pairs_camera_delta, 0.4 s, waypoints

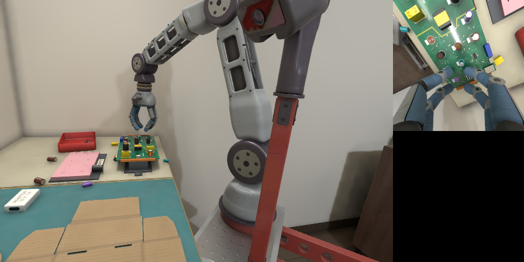R -222 -18 883, -9 96 28, -98 -13 14, 20, tips 18 -18 147, 18 18 147, -18 18 147, -18 -18 147. Base. Camera 1129, 8 -96 -26

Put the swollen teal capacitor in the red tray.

position x=+29 y=+11 z=+10 rotation rx=-1.5 ry=+4.4 rz=+0.3 grip=-1 index index_x=+0 index_y=+0 index_z=+0 middle middle_x=+0 middle_y=-1 middle_z=+0 ring ring_x=+0 ring_y=+1 ring_z=+0 | base forward=+0 left=+0 turn_left=+0.0
